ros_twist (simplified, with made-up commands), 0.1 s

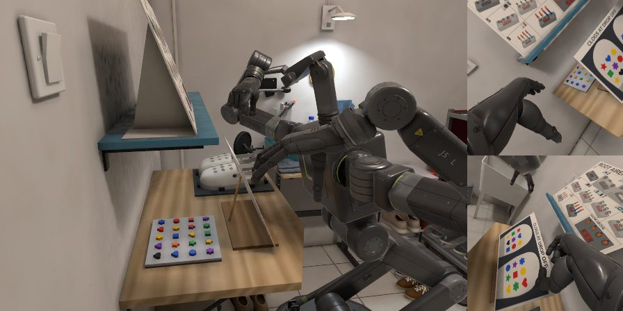R 314 -119 320, 13 17 -98, 56 80 21, 17, tips 17 24 106, 17 69 108, 6 43 74, -10 40 66, -22 39 60. L 354 364 279, 24 -14 -96, -83 48 -28, 96, tips 15 12 123, 21 -106 124, 4 -106 125, -13 -107 122, -28 -104 102. Base. Camera 569 913 514, -19 -94 -29, -98 20 -1

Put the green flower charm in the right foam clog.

right_twist: {linear: {x: 0.032, y: -0.133, z: -0.047}, angular: {x: 0.04, y: -0.04, z: -0.18}}
right_gripper: {position: 0.020}
right_thumb: {thumb_x: -0.009, thumb_y: -0.029, thumb_z: 0.000}
right_index: {index_x: -0.010, index_y: 0.031, index_z: -0.008}
right_middle: {middle_x: 0.000, middle_y: 0.000, middle_z: 0.000}
right_ring: {ring_x: 0.000, ring_y: 0.000, ring_z: 0.000}
right_little: {little_x: 0.000, little_y: 0.000, little_z: 0.000}
left_twist: {linear: {x: 0.001, y: 0.003, z: -0.001}, angular: {x: 0.00, y: 0.00, z: 0.00}}
left_gripper: {position: 0.096}
left_thumb: {thumb_x: 0.000, thumb_y: 0.000, thumb_z: 0.000}
left_index: {index_x: 0.000, index_y: 0.000, index_z: 0.000}
left_middle: {middle_x: 0.000, middle_y: 0.000, middle_z: 0.000}
left_ring: {ring_x: 0.000, ring_y: 0.000, ring_z: 0.000}
left_little: {little_x: 0.000, little_y: 0.000, little_z: 0.000}
cmd_vel: {linear: {x: 0.000, y: 0.000}, angular: {z: 0.00}}
